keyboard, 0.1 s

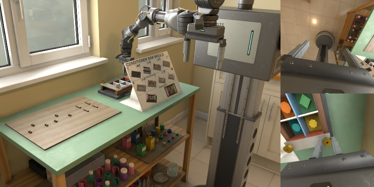R -87 606 1848, 0 100 0, -78 0 62, 27. L 213 241 869, 0 100 0, -76 0 65, 110. Base. Camera 693, 1 38 92, 100 -2 0

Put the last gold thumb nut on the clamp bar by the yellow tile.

R> a1 f1 e11 x27
